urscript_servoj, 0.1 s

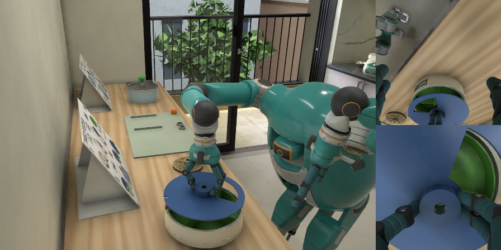R joints 123 27 -69 72 96 -98 -61, 526 63 125, 0 1 -100, -68 74 0, 44, tips 0 -30 145, 12 31 146, -12 31 146. L joints 149 110 -94 123 -59 91 73, 383 308 223, 11 -20 -97, 89 46 1, 126, tips 0 75 145, 12 -74 147, -12 -74 147. Torso joints 382. Base. Camera 953 772 675, -43 -81 -39, -89 46 1
servoj([2.1429, 0.4782, -1.2117, 1.2504, 1.6670, -1.7117, -1.0590]) # right
rq_move(166) # right
set_thumb([0.000, -0.030, 0.145]) # right
set_index([0.012, 0.031, 0.146]) # right
set_middle([-0.012, 0.031, 0.146]) # right
servoj([2.5921, 1.9280, -1.6447, 2.1522, -1.0335, 1.5937, 1.2687]) # left
rq_move(0) # left
set_thumb([0.000, 0.075, 0.145]) # left
set_index([0.012, -0.074, 0.147]) # left
set_middle([-0.012, -0.074, 0.147]) # left
set_torso([0.382])
set_base([0.000, 0.000, 0.0000])

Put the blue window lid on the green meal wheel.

servoj([2.1337, 0.4781, -1.2135, 1.2568, 1.6602, -1.7047, -1.0558]) # right
rq_move(196) # right
set_thumb([0.000, -0.005, 0.136]) # right
set_index([0.012, 0.009, 0.140]) # right
set_middle([-0.012, 0.009, 0.140]) # right
